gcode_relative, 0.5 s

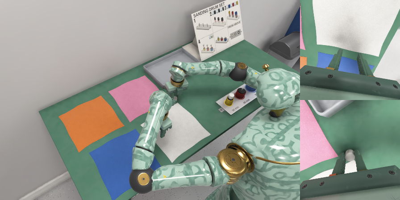R 611 90 18, 0 0 -100, -26 -97 0, 25. L 459 315 82, 0 -1 -100, -100 0 0, 42. Base. Camera 27 675 958, 53 -38 -76, -58 -82 0

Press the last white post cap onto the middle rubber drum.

T1 G91 G1 X-12.5 Y-24.0 Z51.9 A0.0 B0.0 C0.0 S0.0
